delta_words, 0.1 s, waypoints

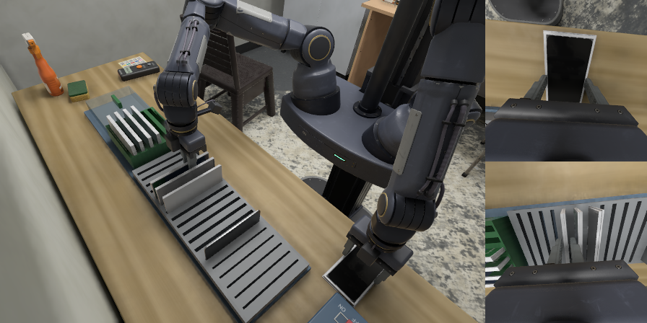R -129 556 514, 0 100 0, 64 0 -77, 16. L 284 629 276, 0 100 0, 64 0 -77, 74. Base. Camera 1449, 1 73 68, 100 -2 0

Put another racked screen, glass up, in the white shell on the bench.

R up 1 close 16 L down 1 tipaway 0 open 2 B500500500
